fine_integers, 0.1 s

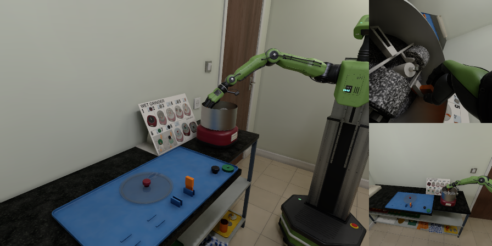R 620 -609 200, 9 -51 -85, 98 21 -3, 25, tips 15 26 124, 24 67 126, 6 66 125, -10 42 59. Base. Camera 1637 294 569, -64 -70 -33, -75 66 3
62035,-60924,20042,16849,20945,-5035,2491,1505,2642,12448,2401,6661,12562,628,6605,12524,-1011,4208,5941,0,0,0

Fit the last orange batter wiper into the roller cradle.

62039,-60930,20038,16844,20949,-5021,2593,1518,2566,12446,2401,6741,12563,626,6669,12525,-1012,4112,6476,-5,0,3
